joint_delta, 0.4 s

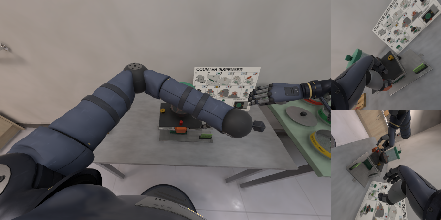R joints 68 54 -58 72 127 -80 -105, 589 -272 273, 35 35 -87, -35 91 23, 44, tips 15 17 124, 21 76 126, 3 76 126, -13 77 122, -27 79 110. L joints 87 0 -95 107 53 -115 111, 440 -51 229, 4 20 -98, -97 -23 -9, 9, tips 15 -30 125, 15 -64 125, 7 -44 74, -10 -40 66, -22 -39 59. Torso joints 692. Base. Head 17 50. Camera 123 21 659, 61 19 -77, 29 -96 0

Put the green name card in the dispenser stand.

R501506496492499500489501t500501500i500500500m500499500r500500500l500500500 L551676476720539535551501t500500500i500500500m500500500r500500500l501500499 T497 B500500500
